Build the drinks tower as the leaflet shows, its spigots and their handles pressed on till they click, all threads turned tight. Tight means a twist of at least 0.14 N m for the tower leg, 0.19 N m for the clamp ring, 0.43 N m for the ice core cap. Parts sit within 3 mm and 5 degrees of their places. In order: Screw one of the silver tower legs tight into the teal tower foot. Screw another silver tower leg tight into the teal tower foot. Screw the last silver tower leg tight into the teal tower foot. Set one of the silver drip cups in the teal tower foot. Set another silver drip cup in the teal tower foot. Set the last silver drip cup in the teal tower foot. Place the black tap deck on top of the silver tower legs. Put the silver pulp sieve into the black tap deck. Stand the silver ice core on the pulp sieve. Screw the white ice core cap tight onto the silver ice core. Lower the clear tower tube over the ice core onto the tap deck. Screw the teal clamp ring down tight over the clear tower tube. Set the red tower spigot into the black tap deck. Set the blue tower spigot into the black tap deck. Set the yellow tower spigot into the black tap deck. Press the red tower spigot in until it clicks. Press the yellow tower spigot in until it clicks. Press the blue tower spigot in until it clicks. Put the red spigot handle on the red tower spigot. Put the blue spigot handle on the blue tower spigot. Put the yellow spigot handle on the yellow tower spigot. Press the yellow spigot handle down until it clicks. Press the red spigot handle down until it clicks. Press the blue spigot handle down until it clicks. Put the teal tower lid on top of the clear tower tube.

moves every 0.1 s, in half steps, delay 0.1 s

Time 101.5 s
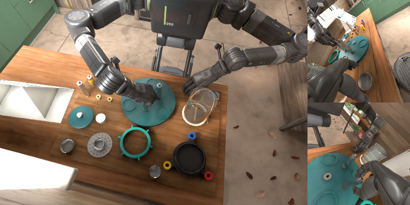C563 R495655331500600500596500528027t515526624i524568625m506568625r490541566l478539559e434611387 L557672358500600500598500519096t515512623i521394624m504394625r487393622l472396602e656627380

R502498502500416500500
R498496502500458502500
hold
R495498503
hold
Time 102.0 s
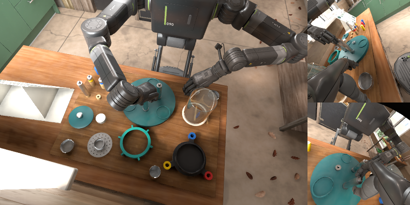C563 R495655331501600500566499575027t515526624i524568625m506568625r490541566l478539559e449611378 L557672358500600500598500519096t515512623i521394624m504394625r487393622l472396602e656627380

hold
R500498502500510500500t500505500i500497500m500496500
R498498502500522500500i500491500m500491500
R497498504500548500500t500505500i500491500m500491500
R497498504500572500500t500505500i500501500m500498500e433498540
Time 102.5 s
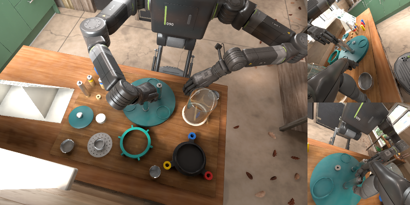C563 R495655331500600500570500571021t515529625i524565625m506564625r490541566l478539559e448611379 L557672358500600500598500519096t515512623i521394624m504394625r487393622l472396602e656627380

R495500503500598500500t501505499i499498499m500498499
R495500503500612500500t503516495i498493498m500494497r500500498l501501498
R497498504498618500500t504523491i498486496m500488495r500500497e415476573
R497498504498618500500t504525490i498485495m500487494l501501497
R497498504498610500500t504525490i497484495m499486494r500500497e449448563
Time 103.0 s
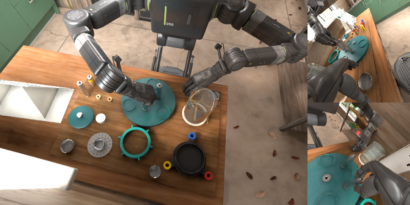C563 R495655331499600500600501502016t514532624i524563626m506562625r490541564l479540558e429610391 L557672358500600500598500519096t515512623i521394624m504394625r487393622l472396602e656627380

R499498504498600498500r500500497l500500498e472436548
R499498504498592500500l500500498
R499498504500588500500r500500497l500500498
R500498502500584500500
R500498502500582500500i498484494r500501497l500501498e518454501
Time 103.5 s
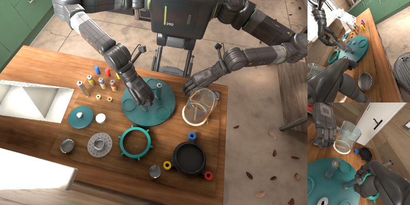C563 R495655331500600500569500428015t514532624i524563626m505561625r490540560l479540554e423595402 L557672358500600500598500519096t515512623i521394624m504394625r487393622l472396602e656628380

R499498504500584500500e517492485
R500498502500588500500e519514471
R500498502500600500500r500501499l500501498
R500498502500610500500
R500498502500618502500
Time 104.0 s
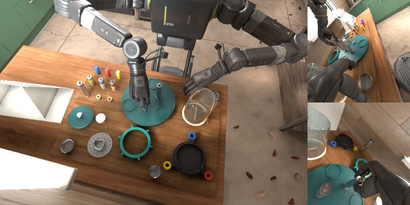C563 R495656331500600501504501400014t515532624i525562625m505560625r490542557l478541552e428591398 L557672358500600500598500519096t515512623i521394624m504394625r487393622l472396602e656628379

R500498500500618502500t504526490m500489495r499501499e596478437
R500498500500618502500e605474442
R500498500498620500500
R498498500498620500500e591502454
R498498500500620500500
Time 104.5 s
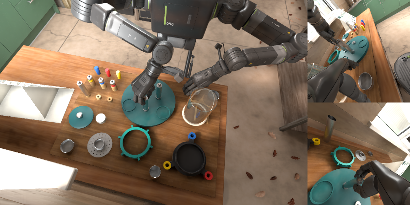C563 R496656332500600500420500440014t514532624i525562625m505560625r490543556l478542550e450586385 L557672358500600500598500519096t515512623i521394624m504394625r487393622l472396602e656627380

R498498500502618500500e580512467
R498498500500618500500e579504475
R498496500500584500500
R498496500500542500500
R496496501500512498500
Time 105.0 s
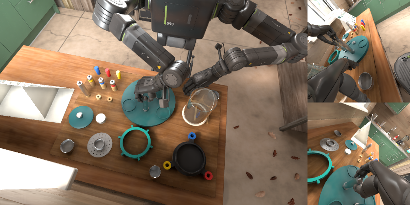C563 R496656331499600500404499527014t514532624i525562625m505560625r490543556l478542550e468588378 L557672358500600500598500519096t515512623i521394624m504394625r487393622l472396602e656627380

hold
hold
R500498502500500500500
hold
Rt506527490
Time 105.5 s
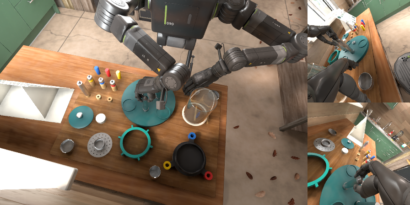C563 R496656331499600500405499532014t514532624i525562625m505560625r490543556l478542550e468589377 L557672358500600500598500519096t515512623i521394624m504394625r487393622l472396602e656627380

R498498502
R498498502500498498500t504519494i497490497m500492497
R496496501500490498500t501506498i499497499m500498499
R496496499500476498500t500499500i500501500m500501500
R496498501498450498500m500501500
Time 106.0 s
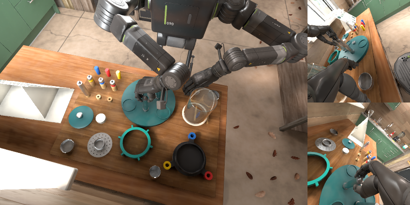C563 R496656331500600501404499528016t514530624i524563626m505561625r490543556l478542550e468588378 L557672358500600500598500519096t515512623i521394624m504394625r487393622l472396602e656627380

R498498502498426498500t500499500i500502500m500502500
R497498504500402500500t500499500i500503500m500502500e451470528
R497498504500390500500t499496500i500505500m500506500r500499502l500499501
R497498504500384500500t500496500m501505500r500500504l500499503e426478541
R497498504500384500500r500499504l501498506
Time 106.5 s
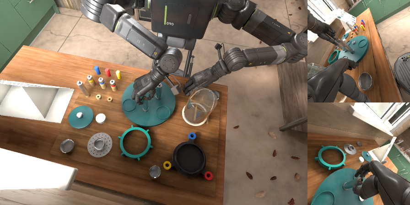C563 R495656331500600500409500458025t514526625i525567626m505566625r490542557l478541551e458583383 L557672358500600500598500519096t515512623i521394624m504394625r487393622l472396602e656627380

R497498504500382500500t501499500i499501500r500498507l500499504e408498552
R497498504500382498500t501501500i499500500l500500502
R498498502500382498500r500499504l500500502e405522559
R498498502500386498500r500500502
R498498502500396500500e435524548
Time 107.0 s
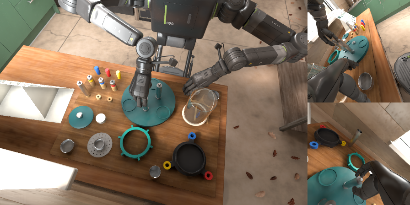C563 R495656331500600501485501401028t515525625i524568626m506568625r490540565l478540557e436584395 L557672358500600500598500519096t515512623i521394624m504394625r487393622l472396602e656627380

R498498502500406498500l501500502e456520535
R498498500500412498500
R498496500498418498500
R498500500498420498500l500499501e472566499
R498498500500420498500
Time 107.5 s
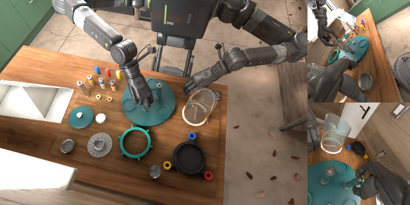C563 R495655331500600500557500418028t515525625i524568625m506568625r490540566l479540559e424591402 L557672358500600500598500519096t515512623i521394624m504394625r487393622l472396602e656627380

R498500500500414500500
R500496502500410500500
R502498502500400500500
R502498502500390500500
R502498500498382498500e570532430
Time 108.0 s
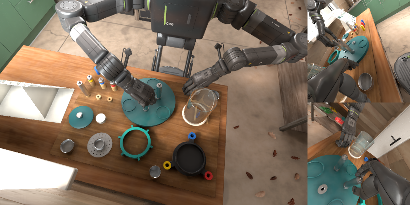C563 R495655331499600501598501479028t515525625i524568625m506568625r490540566l478539560e424606397 L557672358500600500598500519096t515512623i521394624m504394625r487393622l472396602e656627380

R500498500498380498500
R500496500498380500500
R502500502500384502500e606502434
R502498502500418502500
R500498502500460502500
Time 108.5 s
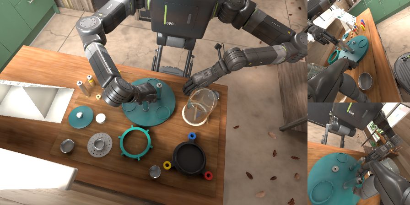C563 R495655331501600500578499562028t515525625i524568625m506568625r490540566l478539560e444612381 L557672358500600500598500519096t515512623i521394624m504394625r487393622l472396602e656627380

hold
R495498503500498502500
hold
hold
R500498502500504500500t500505500i500495500m500495500
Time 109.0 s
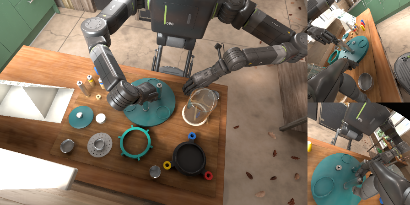C563 R495655331500600500566500575028t515525625i524568625m506568625r490540566l478539560e450611378 L557672358500600500598500519096t515512623i521394624m504394625r487393622l472396602e656627380

R497498504500508500500t500506500
R497498504500510500500t500506500i500494500m500495500
R497498504498512500500t500505500
R498498502500528500500t501506498i500496499m500496498
R498500502500550500500t502518494i499492497m500491496r500501498l501501498
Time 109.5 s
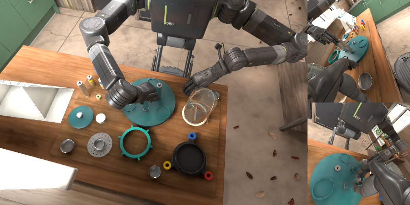C563 R495655331500600500571500570019t515530625i524563626m506564626r490540566l478539560e448611379 L557672358500600500598500519096t515512623i521394624m504394625r487393622l472396602e656627380

R497500504500580500500t503527489i498487495m500487494r500500497e428496545
R497498504498604500500t503524491i498488496m500488495l501501497
R497498504498620500500r500500497e407480574
R497498504500624500500t504526489i497487495m499487494r500500497l501500498
R497498504500616500500t504528488i497485495m499485494r500500497l500500498e440454567
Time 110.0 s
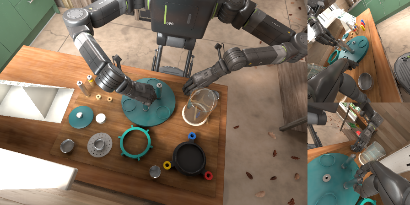C563 R495656331499600500600501501015t515533624i525562625m507563625r490540562l479540556e431610390 L557672358500600500598500519096t515512623i521394624m504394625r487393622l472396602e656627380

R497498504498606500500r500500497l500500498e463438555
R498498502498596500500m499485493l500500498
R498498502498588500500r500501497l500501498e500430526
R498498502500584500500
R498498502500582500500
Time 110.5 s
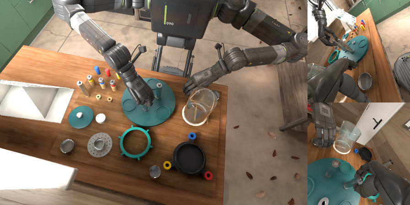C563 R495656331500600500569500427014t515533624i525563625m505562625r490541558l478541553e422597402 L557672358500600500598500519096t515512623i521394624m504394625r487393622l472396602e656627380

R500500502500584500500i496484494r500501499l500501498
R498498502500584500500e541450484
R498498502500586500500
R498498500500584502500m501487494r500501499
R498498500500586502500
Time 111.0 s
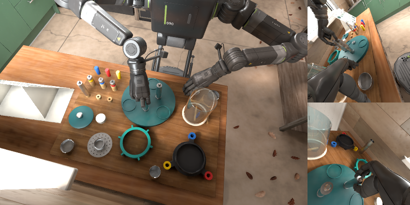C563 R495656332500600500507500400014t516533624i525563625m505562625r490542557l478542551e430584400 L557672358500600500598500519096t515512623i521394624m504394625r487393622l472396602e656627380

R498498500500584500500e568476458
R498498502500586500500
R498498502500586500500
R496498501500586500500e571492461
R496498501500586500500
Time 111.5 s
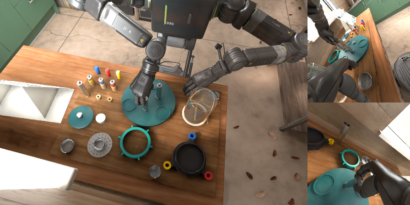C563 R496656332500600500441500419015t514532624i525562625m506562625r490542556l478542551e445579391 L557672358500600500598500519096t515512623i521394624m504394625r487393622l472396602e656627380

R496498501500586500500t507529487i497486494
R497498504502578500500
R495496503502560500500t511530487i497488495
R497496506502542500500t513530488e531506485
R497496506500532498500
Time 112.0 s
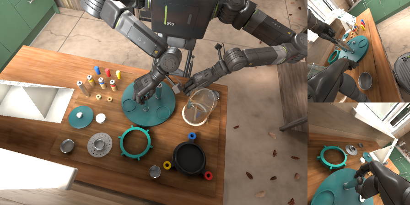C563 R496656331499600500406499466014t508532623i524559624m507562625r490542556l478542551e459580384 L557672358500600500598500519096t515512623i521394624m504394625r487393622l472396602e656627380

R497498504500488500500t516530487
hold
hold
R498498502
Rt515530487i497487495
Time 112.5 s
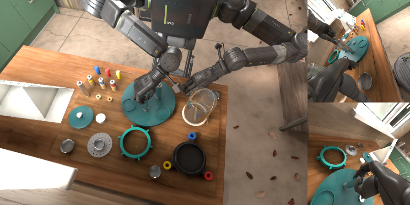C563 R496656331499600499407499463014t511532624i524561624m507562625r490542556l478542551e459580384 L557672358500600500598500519096t515512623i521394624m504394625r487393622l472396602e656627380

R498498502500500500500
hold
Rt516531486
hold
Rt510519494i497492497m499492497
R498498502500502498500t502503500i499499500m500499500
Rt500499500i500501500m500501500
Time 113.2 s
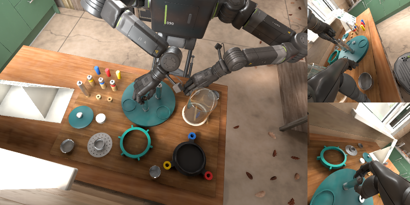C563 R496656331498600499407498462015t511532624i525561625m507562625r490542556l478542551e459580384 L557672358500600500598500519096t515512623i521394624m504394625r487393622l472396602e656627380

R498498502503502496500t500499500i501501500m500502500
Rt501499500i500502500m500502500
R500498502500502498500t501499500i500503500m500503500
Rt503493499i500508500m500507500r500499502l500499502
Rt504487499i500513500m500512500r500499504l500499503
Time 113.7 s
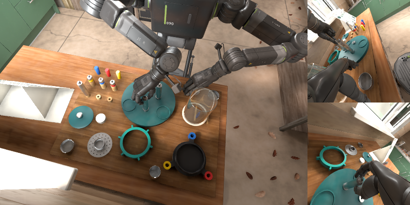C563 R495656331500600499407499464022t510528624i525564625m507565625r490542556l478542551e459580384 L557672358500600500598500519096t515512623i521394624m504394625r487393622l472396602e656627380

Rt504488500r500497505l501498506
Rt502494500i499506500r500499506l500499504
Rl500500502
Rt500501500r500501503l500500502
Rr500500502
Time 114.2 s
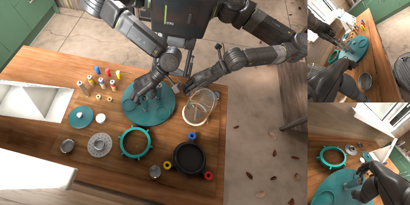C563 R496656331500600499407499464045t515516624i524576625m507576625r490540564l478540557e459580384 L557672358500600500598500519096t515512623i521394624m504394625r487393622l472396602e656627380

R500498502r500500502
Rl501500501
R500496502
R500482502l500500501
R499450504
R491422505500490500500l500499501
R476408510500466500500
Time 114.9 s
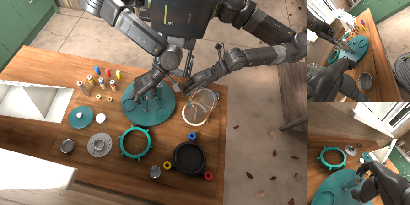C563 R496652331500600499407499464045t515517624i524576625m507576625r490540566l478540559e459579385 L557672358500600500598500519096t515512623i521394624m504394625r487393622l472396602e656627380

R451418516500442500500e420460568
R419450527500428500500e380482588
R393482533502422500500e358512602
R382506537502420500500e350544613
R382514537500420500500e358564625
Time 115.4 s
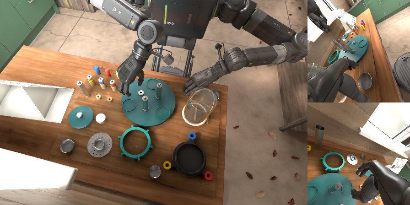C563 R482637335500600499432499427045t515517624i524576625m507576625r490540566l479539560e437573401 L557672358500600500598500519096t515512623i521394624m504394625r487393622l472396602e656627380

R384518538500420498500e375580629
R384516538500420498500e397586631
R387516536500422500500
R389516534500424500500
R396516531500428502500
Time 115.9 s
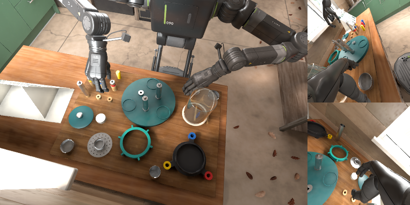C563 R454641343501600500492500400045t515517624i524576625m507576625r490540566l479539560e408591431 L557672358500600500598500519096t515512623i521394624m504394625r487393622l472396602e656627380

R396514529500428502500
R400512530500428502500
R400512530500430500500
R419510527498440500500
R440508521498454500500
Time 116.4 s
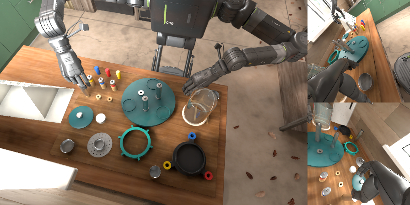C563 R429645349500600500548500412045t515517624i524576625m507576625r490540566l479539560e402605445 L557672358500600500598500519096t515512623i521394624m504394625r487393622l472396602e656627380

R470502511500474502500
R489500504500488502500
hold
hold
hold
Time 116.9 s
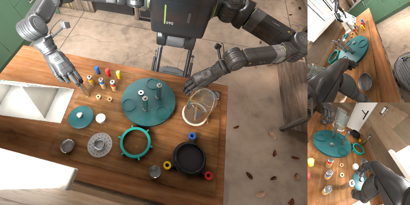C563 R420647352500600500566499425045t515517624i524576625m507576625r490540566l479539560e402606445 L557672358500600500598500519096t515512623i521394624m504394625r487393622l472396602e656627380

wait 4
R504514503t500504500i500497500m500496500
R504532503i500496500e502500500
R502546502t500504500m500496500
R502544500t500503500i500496500m500496500
R502540502t500503500m500496500
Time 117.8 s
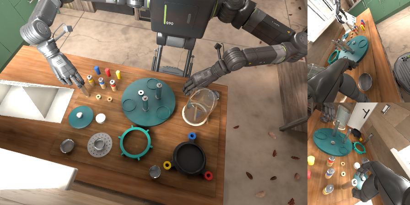C563 R420651352500600500566500425038t515520624i524573625m507573625r490540566l479539560e402607445 L557672358500600500598500519096t515512623i521394624m504394625r487393622l472396602e656627380

R502532502t500503500i500497500m500496500
R502518502t500503500i500497500m500496500
Rt500503500i500497500m500496500
Rt500503500i500497500m500496500
Rt500503500i500497500m500496500
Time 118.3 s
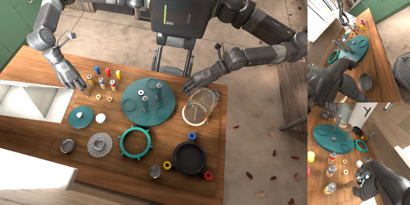C563 R420659352500600500566500425028t515524624i524568625m507566625r490540566l479539560e402608445 L557672358500600500598500519096t515512623i521394624m504394625r487393622l472396602e656627380

Rt500503500i500497500m500496500
Rt500503500i500497500m500495500
Rt500503500i500497500m500495500
Rt500499500i500497500m500501500
Ri500497500
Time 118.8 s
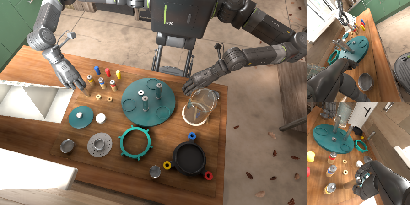C563 R420659352500600500566500425020t515527624i524563625m507561626r490540566l479539560e402608445 L557672358500600500598500519096t515512623i521394624m504394625r487393622l472396602e656627380

Ri500496500
Rt500502500i500501500m500499500
Rt501507499i499499500m499496499r500500499l500500499
Rt501509498i499498499m499495498r500500497l501500497
Rt500506499
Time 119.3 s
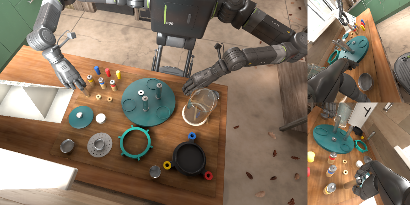C563 R420659352500600500566500425020t515527624i524562625m507562625r490540566l479539560e402608445 L557672358500600500598500519096t515512623i521394624m504394625r487393622l472396602e656627380

R502494500t500508498i499495498m500496498r500500497l501501497
R502468500500496500500r500500497l501501497
R506440501500488500500t500510498m500495499
R526422500500464500500i500495499r500500497l500500498
R552428503500442500500t501511497m500494498l500500498
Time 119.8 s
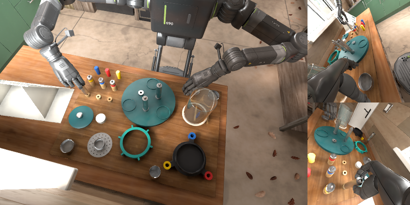C563 R420654352500600500568500427018t515529624i523561625m506561625r491540561l480540555e402607444 L557672358500600500598500519096t515512623i521394624m504394625r487393622l472396602e656627380

R577446500500428502500t501513496i499494498m500493497r499500497l500500498e514468437
R591468501500424502500i499493498r499501498l500501498e517472432
R599482500500424500500e522472429
R601486500502424500500r500501499l500501499
R601486500500424500500r500501499l500501499
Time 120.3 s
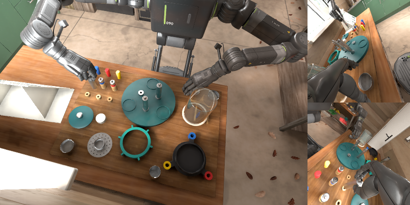C563 R438643352499600500597500474017t515529624i524561625m506561625r490541557l479541552e405601431 L557672358500600500598500519096t515512623i521394624m504394625r487393622l472396602e656627380

R601488502500426500500
R601488502500426500500
R601488502500426500500r500501499e550480415
R601488502500424500500e557482414
R599490502500426500500e565482415
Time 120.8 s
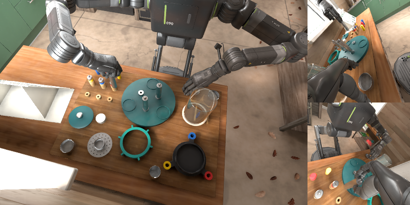C563 R462641353499600499593501537017t515529624i524561625m506561625r490542556l478542551e415597412 L557672358500600500598500519096t515512623i521394624m504394625r487393622l472396602e656627380

R599496502500426500500e569490416
R593504501500426500500e576492421
R577526502500430500500
R555546501500438500500
R528552503500454500500
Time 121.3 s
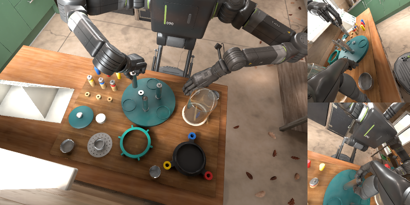C563 R483641353500600499558501581017t515529624i524561625m506561625r490542556l478542551e432595393 L557672358500600500598500519096t515512623i521394624m504394625r487393622l472396602e656627380

R510544502500470498500
R500524502498486500500
hold
hold
hold
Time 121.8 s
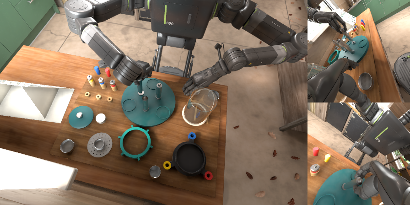C563 R489651353500600498532502595017t515529624i524561625m506561625r490542556l478542551e437600387 L557672358500600500598500519096t515512623i521394624m504394625r487393622l472396602e656627380

hold
hold
R495498503
hold
hold
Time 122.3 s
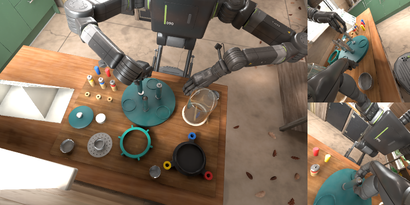C563 R489651353500600498533502595017t515529624i524561625m506561625r490542556l478542551e436600388 L557672358500600500598500519096t515512623i521394624m504394625r487393622l472396602e656627380

hold
hold
R500496502504500499500
R500498500507500497500
R500502500
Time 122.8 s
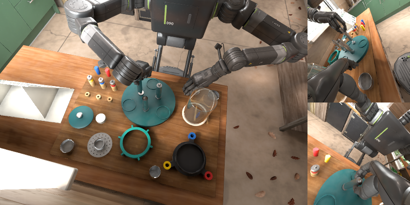C563 R489651353500600500533500595017t515529624i524561625m506561625r490542556l478542551e436600388 L557672358500600500598500519096t515512623i521394624m504394625r487393622l472396602e656627380

R500506502e502500498
R499508504e500500500
R499508504e503502496
R498508502e500502500
R498508502
